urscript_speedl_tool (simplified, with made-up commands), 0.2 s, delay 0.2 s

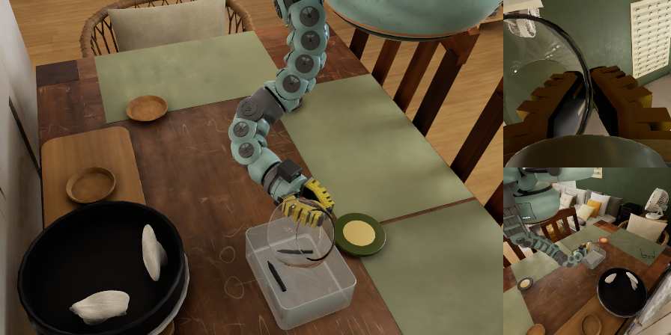R 132 717 594, 69 8 -72, 72 -3 69, 1. Camera 871, 0 71 70, 100 -1 0

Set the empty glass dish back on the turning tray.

speedl(in_tool([-0.011, -0.001, 0.019, -0.11, 0.48, -0.08]), a=5)
rq_move(255)
